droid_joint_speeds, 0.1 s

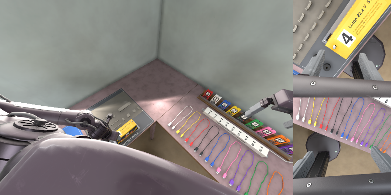R joints -19 130 25 116 -73 33 137, 417 -324 1256, 0 0 -100, 0 -100 0, 110. L joints 25 86 -83 132 -31 -40 115, 227 280 926, 14 -3 -99, 7 -100 4, 65. Torso joints 907. Base. Head 20 54. Camera 122 25 1608, 54 20 -81, 34 -94 0

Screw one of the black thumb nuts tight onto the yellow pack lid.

[-0.01, 0.00, 0.00, -0.01, 0.00, 0.00, 0.00, 0.00, -0.22, 0.41, -0.13, 0.23, 0.07, 0.08, 1.39, 0.41, 0.000, 0.000, 0.000, 0.00, 0.00, 0.00]
